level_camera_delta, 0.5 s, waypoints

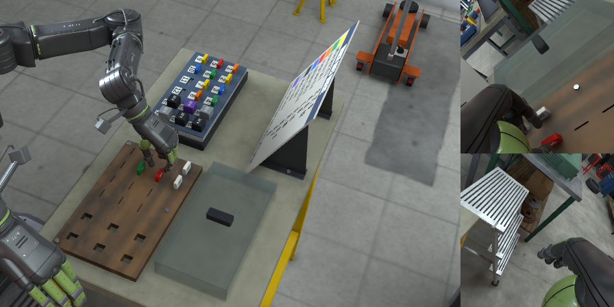R -226 856 494, 0 100 0, 90 0 -45, 96, tips 15 -12 123, 21 106 124, 4 106 125, -13 107 122, -28 104 102. L -92 1088 954, 0 100 0, -92 0 39, 12, tips 16 -28 124, 16 -66 125, 6 -43 74, -10 -40 66, -21 -39 60. Camera 1138, 5 73 68, 100 -7 0

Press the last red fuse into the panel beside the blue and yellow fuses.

R500500500 L501501501500500500499t500500500i500500499m500500500r500500500l500500500
